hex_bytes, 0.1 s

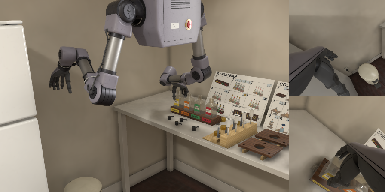R 219 593 1907, 0 100 0, 74 0 67, 69, tips 15 5 125, 24 89 126, 5 89 126, -14 87 122, -36 86 110. L -433 386 1449, 0 100 0, 66 0 -76, 96, tips 15 12 123, 26 -105 124, 5 -106 125, -16 -106 122, -40 -102 103. Base. Camera 703, -1 29 96, 100 4 0

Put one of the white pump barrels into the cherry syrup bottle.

8008008008008008002F68008008008008008008007F28018008008007FE8157FE800800800800800800000800800800800800800800800800800800800800800800800800800
